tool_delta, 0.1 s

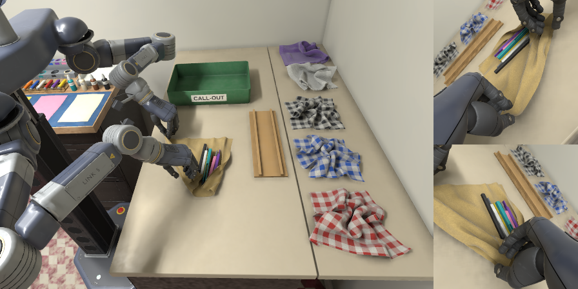R -147 603 513, 1 100 1, 87 -1 49, 16, tips 15 31 124, 21 62 126, 4 62 125, -13 63 122, -27 65 110. L -211 607 690, 0 100 0, -95 0 30, 0, tips 15 -41 125, 22 -52 126, 4 -50 126, -12 -47 122, -27 -48 109. Base. Camera 641, -5 70 72, 100 7 0

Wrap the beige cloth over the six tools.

R501507503494500502499t500500500i500500500m500500500r500500500l500500500 L500500500t505462478i495526487m501513493r500500500l500500500 B500500500
